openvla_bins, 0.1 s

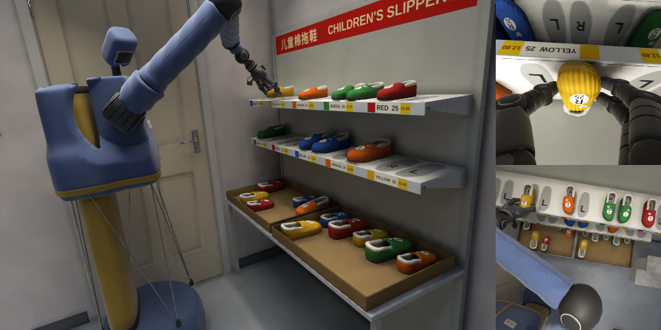R 147 -407 1691, 67 60 44, -41 -19 89, 63, tips 0 -43 176, 15 43 178, -15 42 178. Base. Camera 729, -9 -96 -26

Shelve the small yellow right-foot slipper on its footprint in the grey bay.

136 129 132 128 128 128 81 128 128 128 128 128 128 128 128 128 128 128 128
